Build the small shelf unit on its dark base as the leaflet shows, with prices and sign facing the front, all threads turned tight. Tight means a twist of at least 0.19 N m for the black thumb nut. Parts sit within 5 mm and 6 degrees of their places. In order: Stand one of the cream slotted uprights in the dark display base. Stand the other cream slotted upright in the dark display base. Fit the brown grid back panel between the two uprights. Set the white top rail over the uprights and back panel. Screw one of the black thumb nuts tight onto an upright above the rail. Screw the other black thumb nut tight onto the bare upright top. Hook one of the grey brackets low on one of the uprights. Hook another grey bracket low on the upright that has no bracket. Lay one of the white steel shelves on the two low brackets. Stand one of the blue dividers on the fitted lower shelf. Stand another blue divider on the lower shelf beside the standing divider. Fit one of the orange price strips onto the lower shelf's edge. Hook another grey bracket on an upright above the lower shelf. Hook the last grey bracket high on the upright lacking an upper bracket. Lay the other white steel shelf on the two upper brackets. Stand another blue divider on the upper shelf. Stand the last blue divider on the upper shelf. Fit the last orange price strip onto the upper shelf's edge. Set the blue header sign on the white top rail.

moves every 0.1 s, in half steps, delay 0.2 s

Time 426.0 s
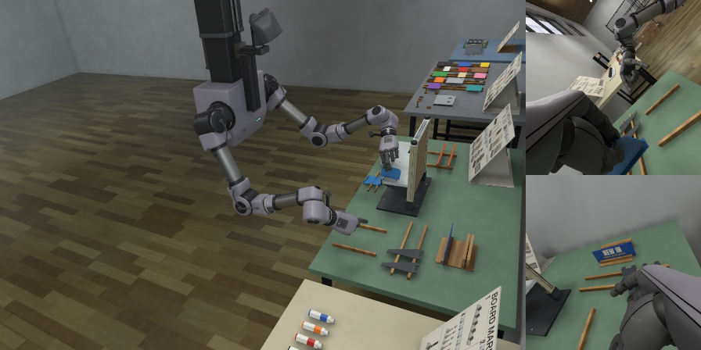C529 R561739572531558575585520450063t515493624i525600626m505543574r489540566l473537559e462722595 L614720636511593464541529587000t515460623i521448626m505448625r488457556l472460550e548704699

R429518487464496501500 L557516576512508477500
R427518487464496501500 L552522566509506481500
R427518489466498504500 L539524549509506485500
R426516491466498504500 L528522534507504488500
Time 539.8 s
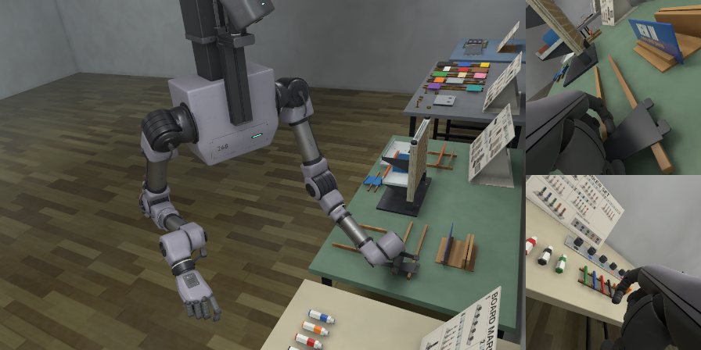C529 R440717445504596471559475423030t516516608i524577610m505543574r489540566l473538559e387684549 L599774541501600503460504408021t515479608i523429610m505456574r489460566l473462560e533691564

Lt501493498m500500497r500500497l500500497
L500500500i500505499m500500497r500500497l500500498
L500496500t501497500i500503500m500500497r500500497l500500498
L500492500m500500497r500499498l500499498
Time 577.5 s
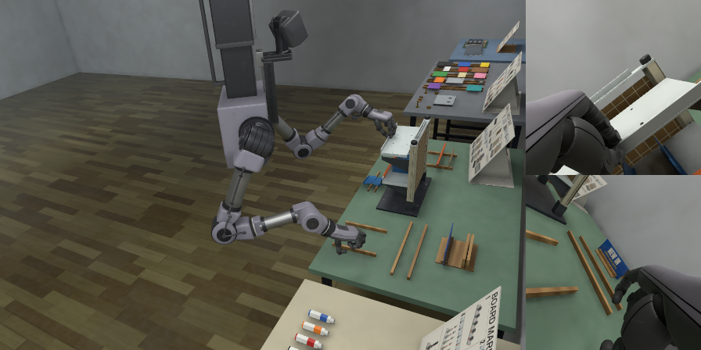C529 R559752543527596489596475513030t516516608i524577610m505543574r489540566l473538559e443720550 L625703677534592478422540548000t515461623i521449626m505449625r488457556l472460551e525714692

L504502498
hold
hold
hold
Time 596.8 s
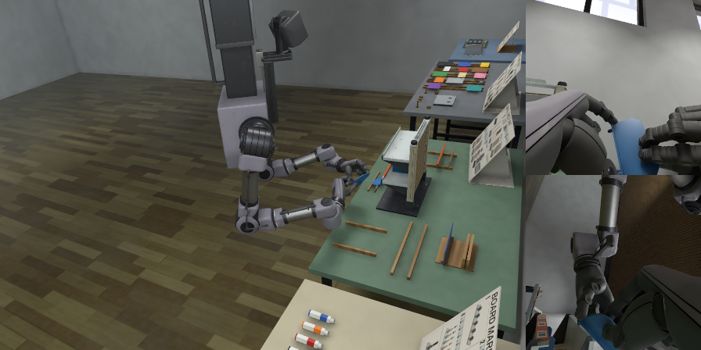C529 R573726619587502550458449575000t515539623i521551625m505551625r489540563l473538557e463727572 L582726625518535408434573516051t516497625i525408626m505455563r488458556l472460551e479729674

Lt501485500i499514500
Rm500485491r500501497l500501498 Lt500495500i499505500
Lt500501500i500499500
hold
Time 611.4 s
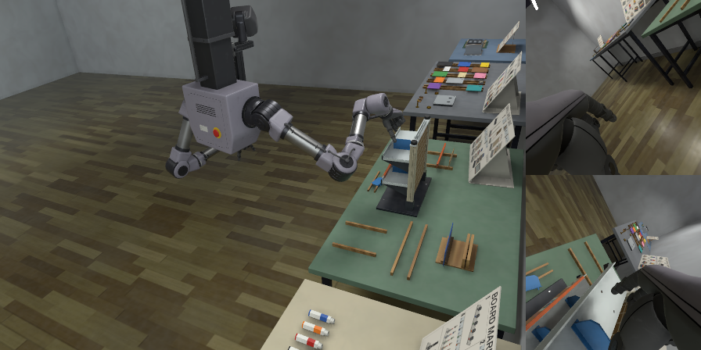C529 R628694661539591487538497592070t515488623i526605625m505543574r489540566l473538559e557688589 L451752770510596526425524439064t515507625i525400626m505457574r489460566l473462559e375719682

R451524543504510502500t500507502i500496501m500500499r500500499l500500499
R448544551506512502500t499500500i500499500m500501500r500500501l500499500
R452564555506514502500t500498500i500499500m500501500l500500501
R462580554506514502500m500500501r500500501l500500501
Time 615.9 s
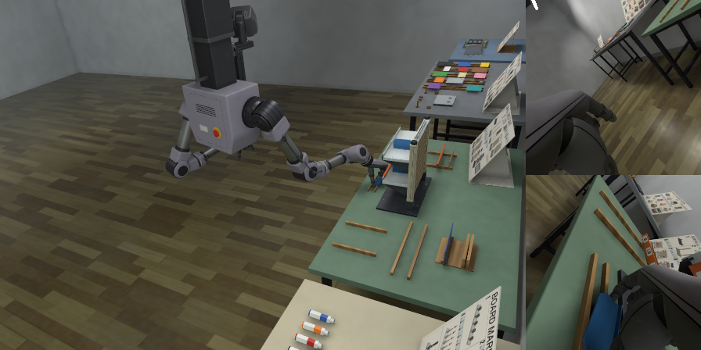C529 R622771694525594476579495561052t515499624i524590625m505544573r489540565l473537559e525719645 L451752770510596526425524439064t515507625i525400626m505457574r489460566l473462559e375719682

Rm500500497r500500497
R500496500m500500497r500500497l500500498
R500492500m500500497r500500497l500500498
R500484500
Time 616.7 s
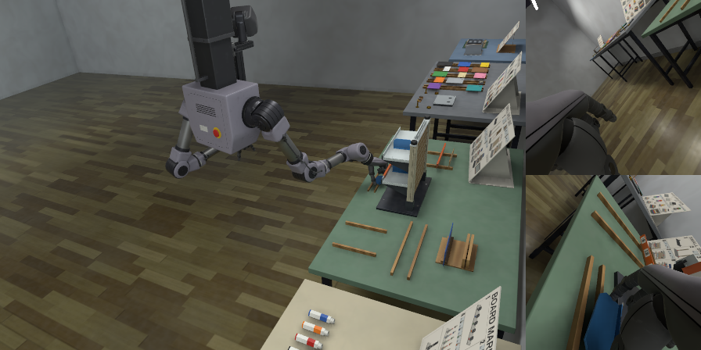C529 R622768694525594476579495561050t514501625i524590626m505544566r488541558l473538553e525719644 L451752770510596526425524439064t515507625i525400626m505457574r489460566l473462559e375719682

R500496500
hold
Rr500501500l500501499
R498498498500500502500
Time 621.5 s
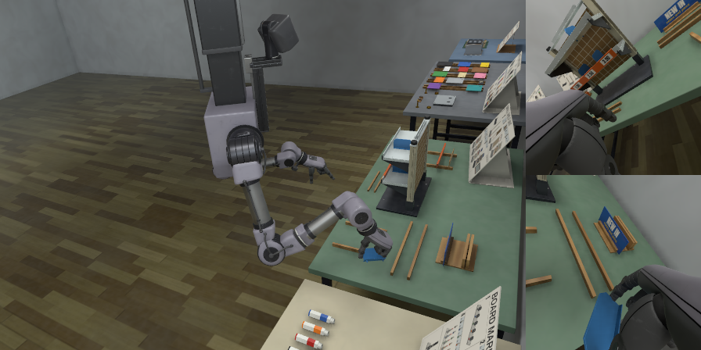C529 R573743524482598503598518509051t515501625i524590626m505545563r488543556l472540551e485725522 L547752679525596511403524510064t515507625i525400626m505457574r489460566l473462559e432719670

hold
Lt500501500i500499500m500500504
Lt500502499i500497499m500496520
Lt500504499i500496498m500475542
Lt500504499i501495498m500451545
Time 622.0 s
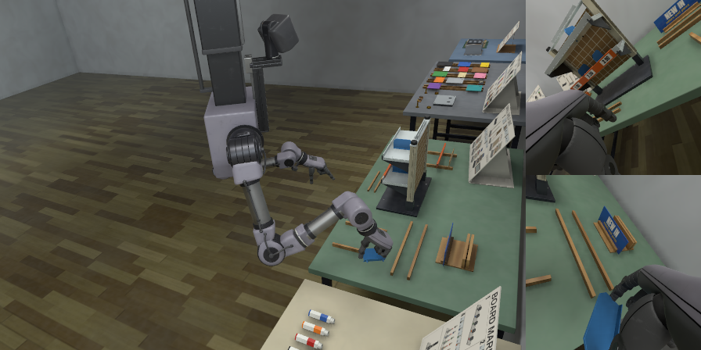C529 R573743524482598503598518509051t515501625i524590626m505545563r488543556l472540551e485725522 L547752679525596511403524510064t515507624i525400626m505457575r489460566l473462559e432719670

Lm500443528
Lm500467508
Lm500482500
hold
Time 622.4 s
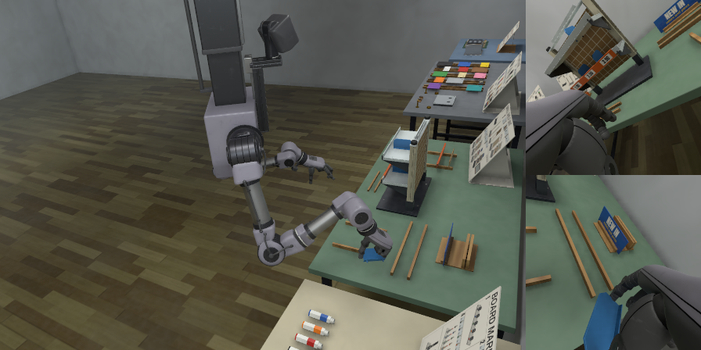C529 R573743524482598503598518509051t515501625i524590626m505545563r488543556l472540551e485725522 L547752679525596511403524510091t515511623i525399626m505412626r489460566l473462559e432719670

R502500502 Lt500499501i500498500m500502500
R507500511502496496500 L509498491500504496500t500496501i500501499m500509499
R516500523505490492500 L517498481499508492500t500492502i499506500m500511500
R527502538507484488500 L530496468499514486500t500490501i499509500m500510500
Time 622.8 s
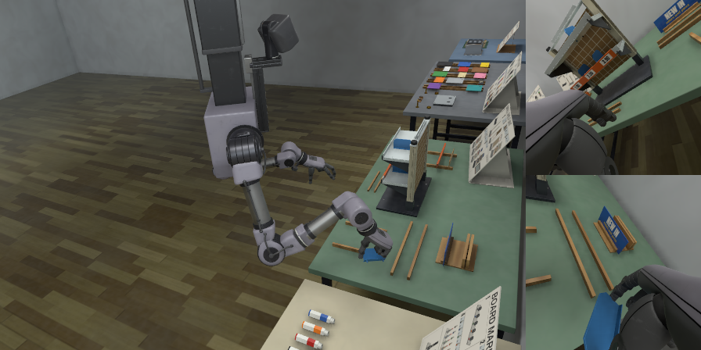C529 R573743524482598503598518509051t515501625i524590626m505545563r488543556l472540551e485725522 L547752679525596511403524510096t515512623i525399626m505396626r489460566l473462559e432719670

R537502551509480487500 L539494459499520482500t500489500i499510500m500510500
R542502557509476483500 L546494451500522478500t500491500i499510500m500511500
R546502561509474481500 L550494445498524474500i499510500m500511500
R548504563512472479500 L552494443498524474500t500497499i499510500m500511500
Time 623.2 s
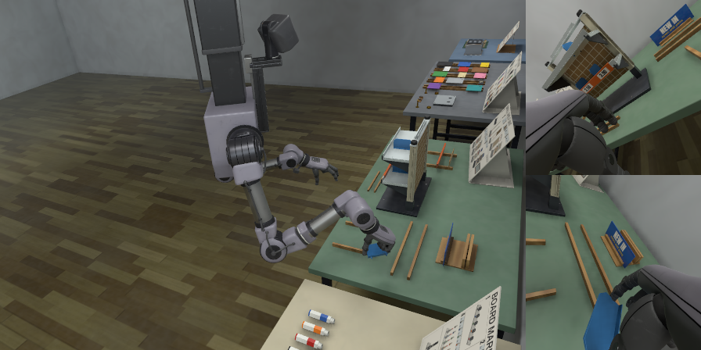C529 R578743531488599506597510520051t515501625i524590626m505545563r488543556l472540551e487726528 L553752672535594508407533519078t515502626i525408626m505410625r489460566l473462559e435722664

R548504563512472479500 L554492444498524474500t500494500i499510500m500511500
R546502563512474479500 L554492442498524474500t500491500i499511500m500511500
R544502563512474479500 L554492442498522474500t500490500i499511500m500511500
R544504563512472477500 L554492442500522472500t500490500m500505500
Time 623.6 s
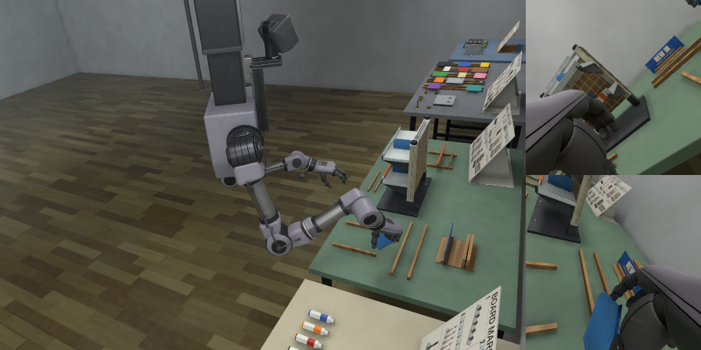C529 R589744545501599512592494540051t515501625i524590626m505545563r488543556l472540551e492726537 L564750660552585500419549534057t515494625i523421626m505424625r489460566l473462559e441724657

R544504563510474477500 L554492440500522472500t500490500i499506500m500504500
R544504565512474477500 L554492438500522472500t500489500i500505500
R544502565512474477500 L554490440500522474500t500489500
R542502565510474477500 L554490440500524474500t500495499i500504499m500503499
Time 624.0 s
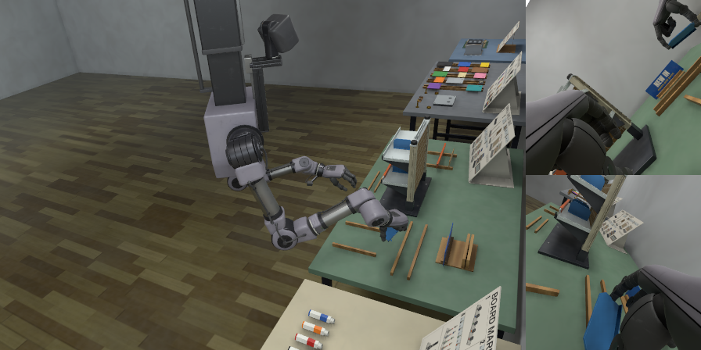C529 R599745559513597521580477556051t515501625i524590626m505545563r488543556l472540551e497725543 L576748647567574491437563545034t515482625i522432626m505434625r489460566l473462559e450727653

R541502567510474477500 L554492438500524472500i500500499m500501500
R543500571512474477500 L552490439498522472500t500498500i500500499
R541500569512476477500 L550488439498522472500i500499500m500499500
R539500571510476477500 L550488439500522472500
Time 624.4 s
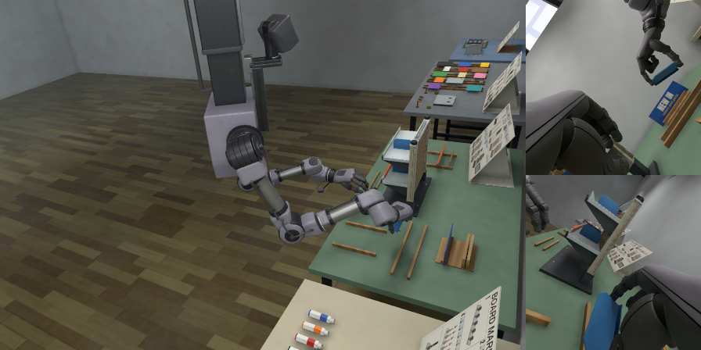C529 R608745573524592532562460567051t515501625i524590626m505545563r488543556l472540551e504723548 L588745634578559480459573554021t515473624i522437625m505437625r489460566l473462559e461729652

R539502573510476477500 L550490441500522470500
R535498569510476477500 L548490447498520472500
R530498560508480478500 L541490455498516476500
R523498548505484484500 L531494462499514480500
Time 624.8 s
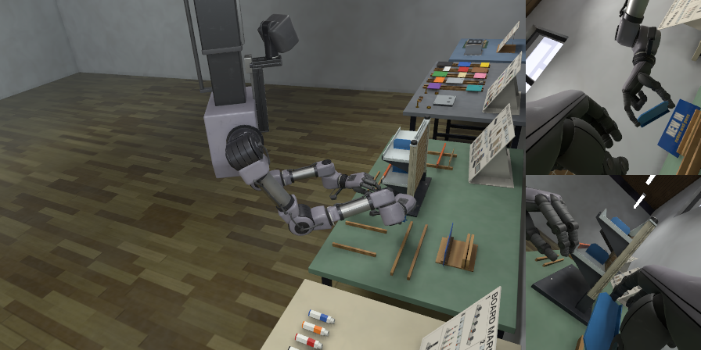C529 R617745589532584543541446573051t515501625i524590626m505545563r488543556l472540551e514718553 L599742620585542468483580558020t515471625i522436625m505436625r489460566l473462559e476729653

R517500537505488488500 L522496471499512484500
R509500521505492492500 L513498485
R502500506
R498500498500500500500 L498502500
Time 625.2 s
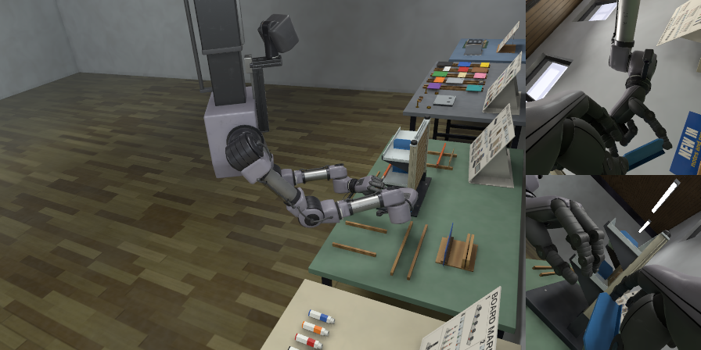C529 R623744600537578551525439575051t515501625i524590626m505545563r488543556l472540551e522712555 L607740611587528459501582558020t515471625i522436625m505436625r489460566l473462559e488727654

L498500500500500500500
hold
L502500500
hold
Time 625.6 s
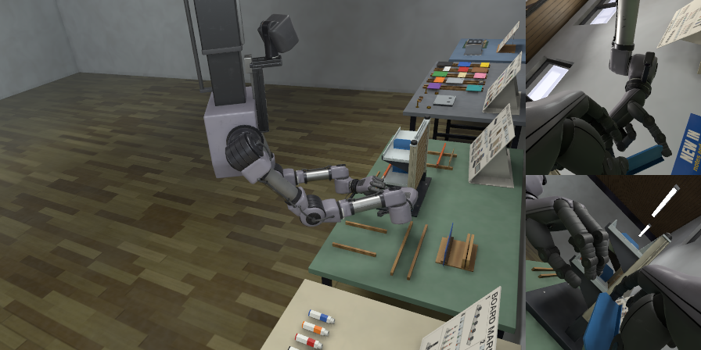C529 R623744601537577552523438575051t515501625i524590626m505545563r488543556l472540551e523712555 L607740611587527458503582558020t515471625i522436625m505436625r489460566l473462559e489727654

L502502500
L506504496
L512504495500502498500
L519504491
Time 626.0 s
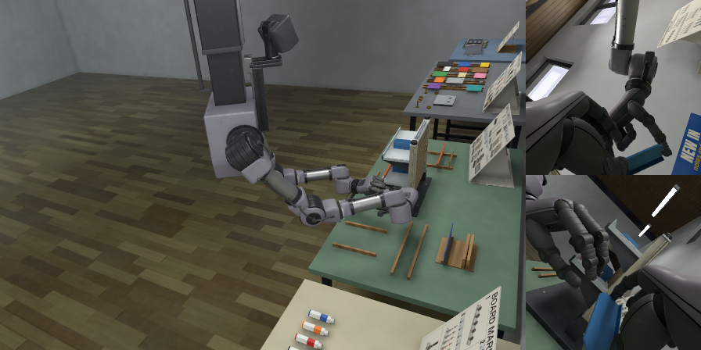C529 R623744601537577552523438575051t515501625i524590626m505545563r488543556l472540551e523712555 L608740611587527458503582558020t515471625i522436625m505436625r489460566l473462559e490727654

L523506492
L523508490
L519508489
L519506491
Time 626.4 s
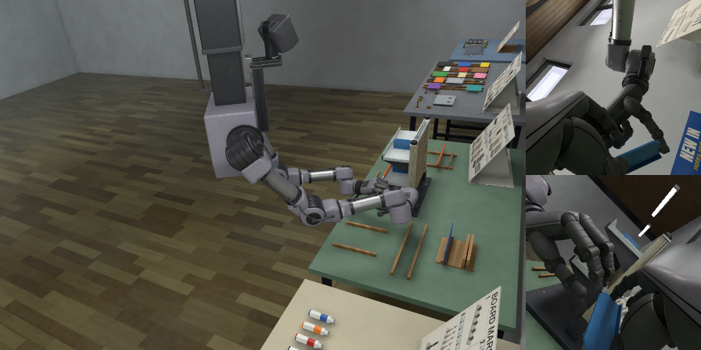C529 R623744601537577552523438575051t515501625i524590626m505545563r488543556l472540551e523712555 L612741609587526457504582557020t515471625i522436625m505436625r489460566l473462559e494726654

L517506491
L517504493500500498500
L512504495
L508502497
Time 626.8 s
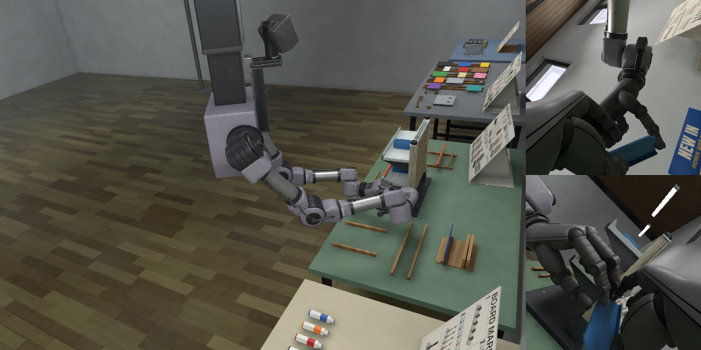C529 R623744601537577552523438575051t515501625i524590626m505545563r488543556l472540551e523712555 L615743607587526457504582557020t515471625i522436625m505436625r489460566l473462559e500724653

L504502496
hold
hold
Lt500498499m500501500
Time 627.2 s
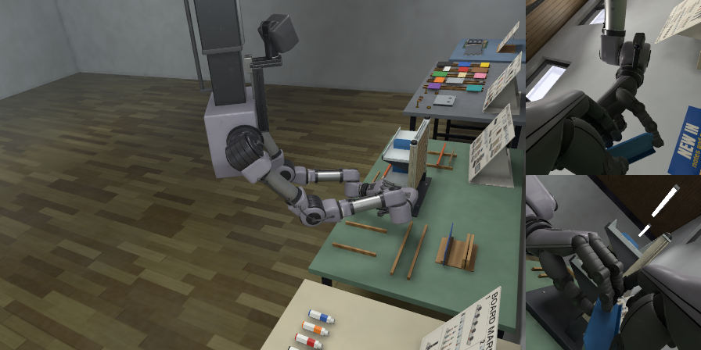C529 R623744601537577552523438575051t515501625i524590626m505545563r488543556l472540551e523712555 L617743606587525457505582558020t515471625i522436625m505436625r489460566l473462559e502723653

Lt500494499i500504500m500504500
Lt500495500m500504500
Li500504500m500505500
Lt500497500i500504500m500505500
Lt500496500i500504500m500505500
Lt500496500i500504500m500505500
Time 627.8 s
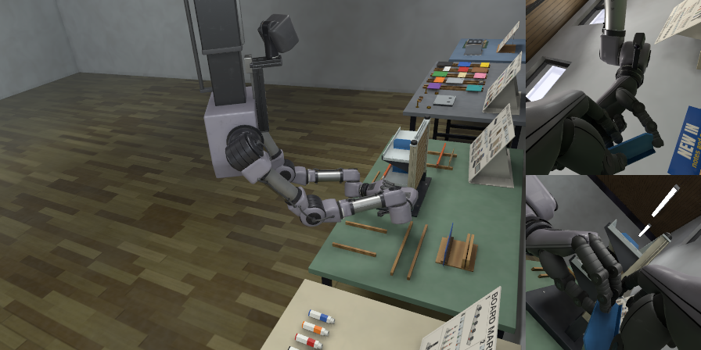C529 R623744601537577552523438575051t515501625i524590626m505545563r488543556l472540551e523712555 L617743606587525457505582557011t515466624i522440625m505440625r489460566l473462559e502723653

L502500500t500496500i500504500m500505500
Lt500496500i500504500m500505500
Lt499500500i500505500m500499500
L500500500t500494498i500502499m500503498
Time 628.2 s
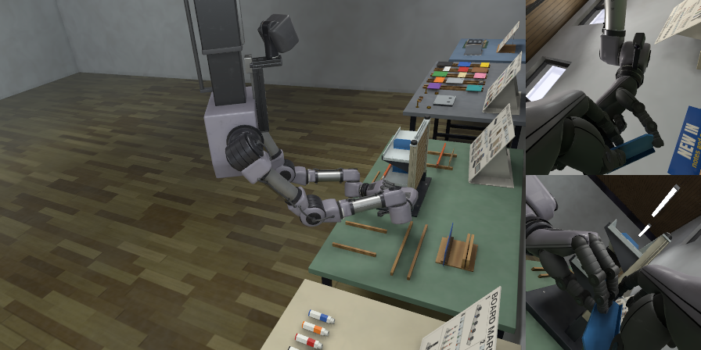C529 R623744601537577552523438575051t515501625i524590626m505545563r488543556l472540551e523712555 L617743606587525457505582557002t515462624i521444625m505446626r489460566l473462559e503723653

Lt502482493i499507497m500509495r500500498l500500498
Lt504471486i499512494m500515492r500500497
Lt504470485i499515493m500516491r500500497l500500497
Lm500516491r500500497
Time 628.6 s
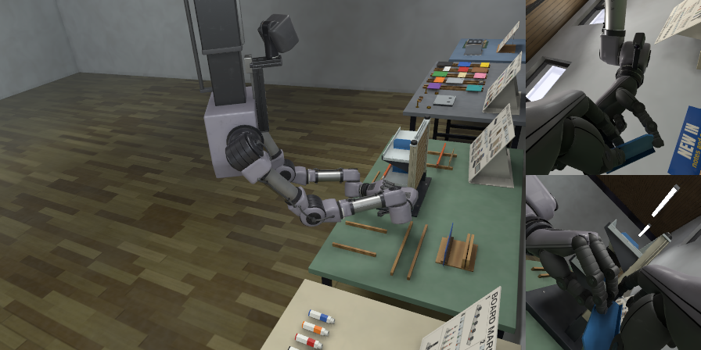C529 R623744601537577552523438575051t515501625i524590626m505545563r488543556l472540551e523712555 L617743606587525457505582558000t515460624i521446625m505446625r489460565l473462559e503723653

Lr500500497l500500498
Lr500500497l500500498
Lr500500497l500500498
hold
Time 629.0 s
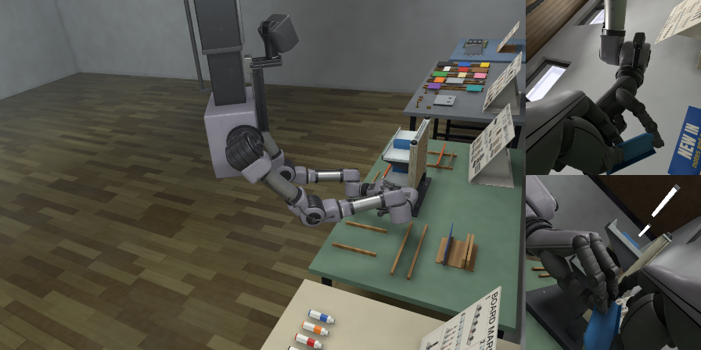C529 R623744601537577552523438575051t515501625i524590626m505545563r488543556l472540551e523712555 L617743606587525457505582558000t515459624i521447625m505447625r489460561l473462556e503723653

Li499515493r500499498l500499498
hold
hold
L498500502r500499499l500499498
hold
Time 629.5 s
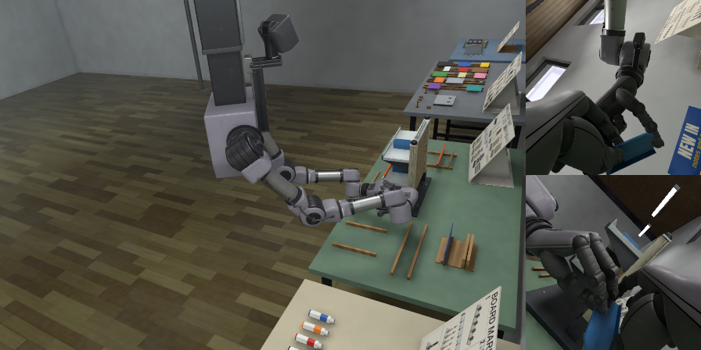C529 R623744601537577552523438575051t515501625i524590626m505545563r488543556l472540551e523712555 L617743606587525457505582558000t515459624i521447625m505447625r488459558l473461553e503723653

hold
Lt505471486r500499499l500499500
hold
Rt501512501i499487500
Rt500501500i500499500
Rt500499500i500501500
hold
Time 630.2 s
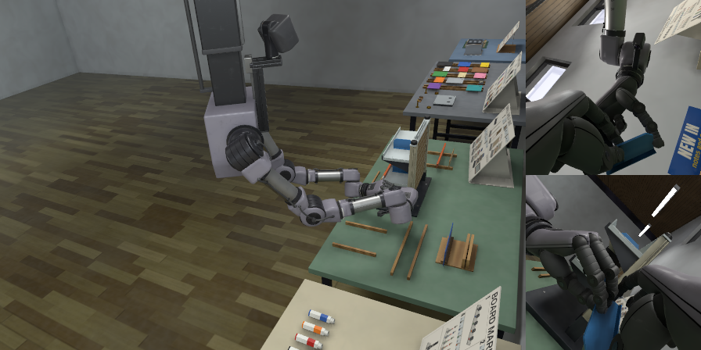C529 R623744601537577552523438575051t516501625i524590626m505545563r488543556l472540551e523712555 L617743606587525457505582558000t515459624i521447625m505447625r488457556l472460551e502723653

Rt500499500i500500501
Ri500501500
Rt500496500i500504500 L500500500
Rt500494500i501507500m500499505r500498504l500499504
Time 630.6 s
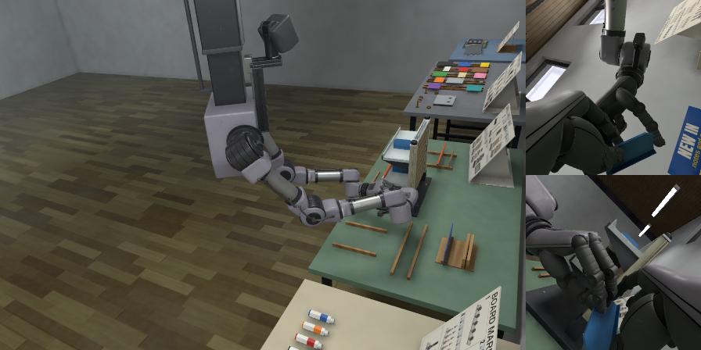C529 R623744601537577552523438575054t516499625i525592626m505545563r488543556l472540551e523712555 L617743606587525457505582558000t515459624i521446625m505447625r488457556l472460551e502723653

Rm500499506r500499505l501498505
Rm500500507r500499505l501498506
R498498500t499500500m500500506r500499505l500499504
R498496498m500500505r500499505l500500503
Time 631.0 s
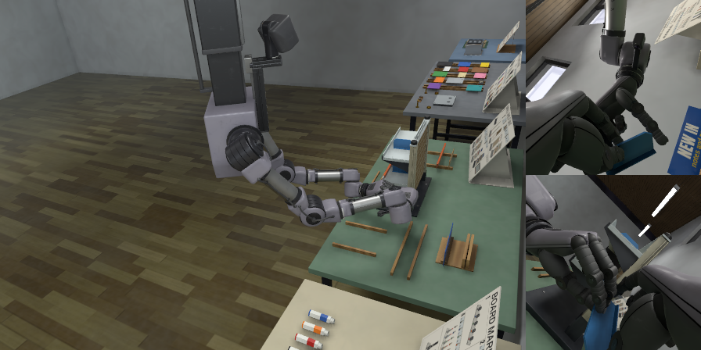C529 R623744601537577552523438575063t516493625i525599626m505544567r488541559l473539554e523712555 L617743606587525457505582558000t515459624i521446625m505447625r488457556l472460551e502723653

R494490494l500500502 L500500500
R493482487m500500502
R489476483
R487474481
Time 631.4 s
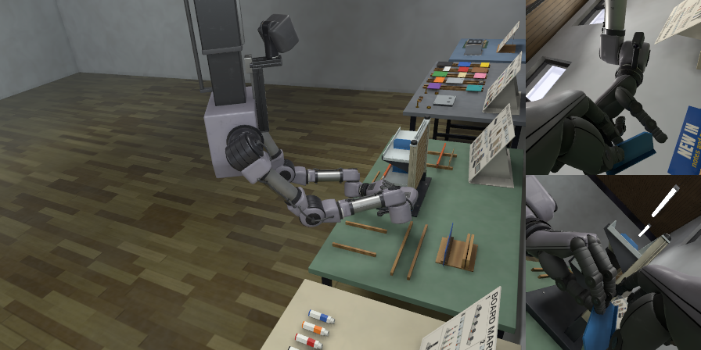C529 R623743600537577552523438575064t515493625i525600626m505544573r489541565l473538559e522712555 L617743606587525457505582558000t515459624i521446625m505447625r488457556l472460551e502723653

R485474481
R487476483
R493484489 Li499516492m500515492
R498492496
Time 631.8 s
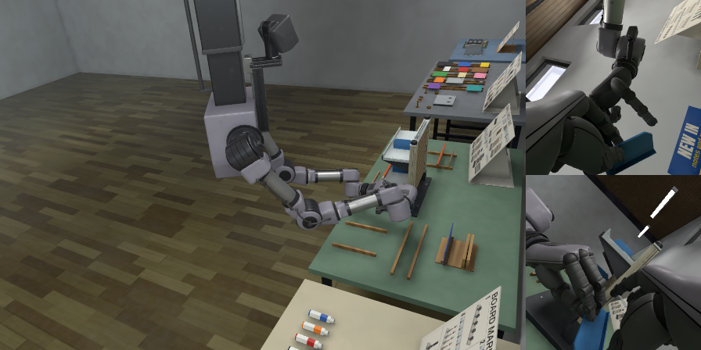C529 R620738597537577552523438575063t515493625i525600626m505544574r489541566l473538559e519715553 L617743606587525457505582558000t515459624i521446625m505447625r488457556l472460551e502723653

hold
R500500500
hold
R497500492500502502500
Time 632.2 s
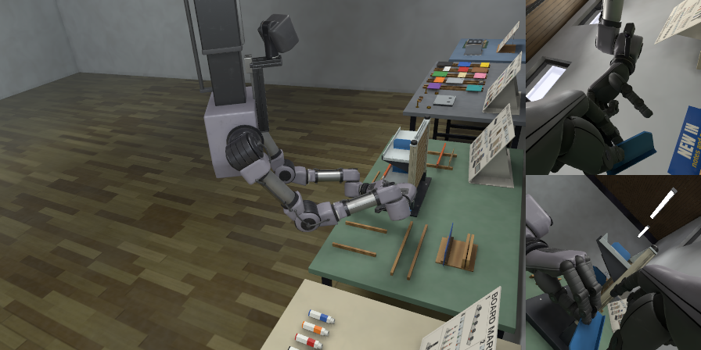C529 R619735595537577552523438575063t515493625i525600626m505544574r489541566l473538559e518715552 L617743606587525457505582558000t515459624i521446625m505448625r488457556l472460551e502723653

R492498477498508504500
R481500459496518506500 L498492502498500502500
R466506441493526508500 L495474510496500506500
R451510428493530510500 L489452517493502510500
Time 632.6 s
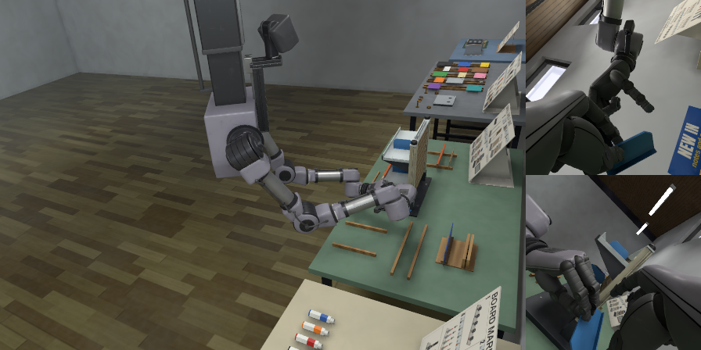C529 R618735592538578550527439574063t515493625i525600626m505544574r489541566l473538559e517716552 L617743606587525457504582557000t515459624i521446625m505448625r488457556l472460551e502723653

R441514424493532512500 L486430525491502513500
R433520423493534512500 L486412533489500515500
R425524425493534512500 L485402539487498519500
R421526428493534512500 L487402545486494521500
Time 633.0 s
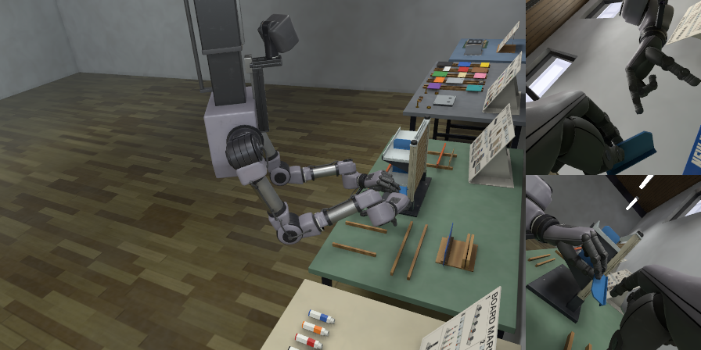C529 R607738576541583537548445569064t515493625i525600626m505544574r489541566l473538559e502724548 L615731610584530455499585553000t515459624i521446625m505448625r488457556l472460551e497725653

R419524430491534513500 L490402551486492521500
R421522430491534513500 L494406556484488523500
R421522430493534512500 L500412560484484525500
R419522428491534511500 L504418562484482525500
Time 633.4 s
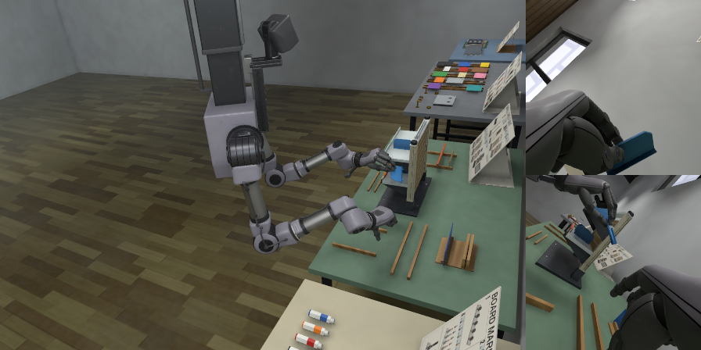C529 R590743560541588522568454557064t515493625i525600626m505544574r489541566l473538559e480729543 L612711621580538454483588544000t515459624i521446625m505448625r488457556l472460551e491727653

R417522430491534511500 L508430563486480527500
R417522432491536511500 L514440565486476527500
R417522432491536513500 L518450563486474527500
R418520434491534513500 L520460560484472525500
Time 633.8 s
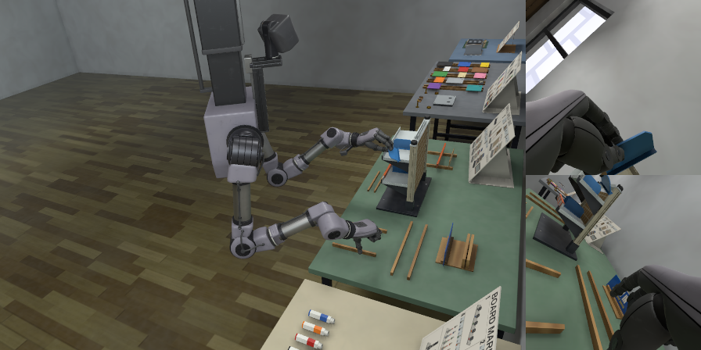C529 R573747545538592508584463540063t515493625i525600626m505544574r489541566l473538559e459728539 L613695634577549460461587531000t515459624i521446625m505448625r488457556l472460551e494726653

R422518438491530511500 L522468558484472523500
R430516447491526509500 L522474554486472523500
R445514458491522509500 L524480554486470523500
R466510474494516506500 L524484552486470523500
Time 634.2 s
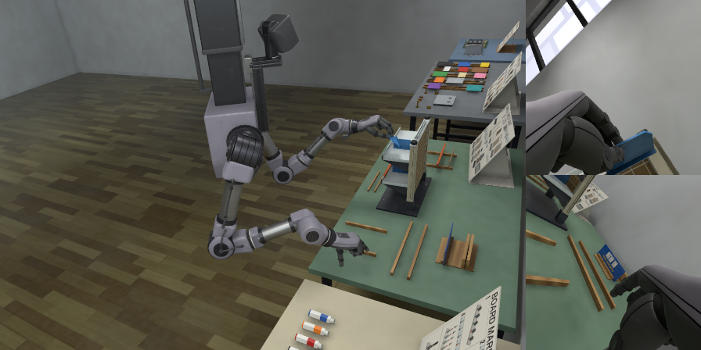C529 R556751531530595495594472521064t515493625i525600626m505544574r489541566l473538559e441723534 L616687647575558468442581512000t515459624i521446625m505448625r488457556l472460551e500724653

R487506489 L527488550486470523500
R496502498 L525492548486470521500
R500502500500500502500 L525496546485470521500
R500500500 L525500542486470521500
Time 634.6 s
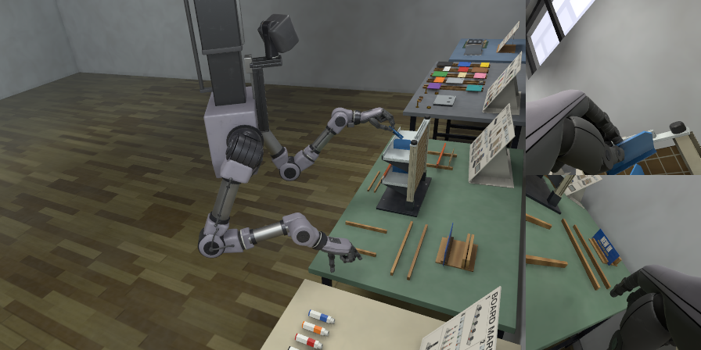C529 R549752527526596489596475513063t515493625i525600626m505544574r489541566l473538559e433719533 L621683659570567477430570491000t515459624i521446625m505448625r488457556l472460551e508720654

L525502540486470521500
L525504538485470521500
L526506536485470521500
L526508534486470521500
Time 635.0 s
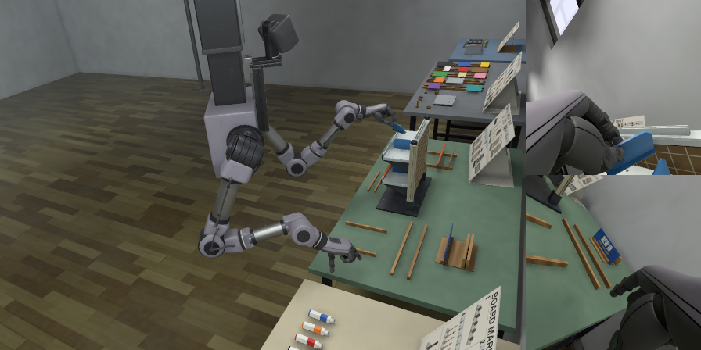C529 R549752527526596489596476513063t515493625i525600626m505544574r489541566l473538559e433720533 L626683668564575483425557467000t515459624i521446625m505448625r488457556l472460551e516716654

L526510530486470521500
L526514526485470519500
L528516524485470519500
L531518520485472521500
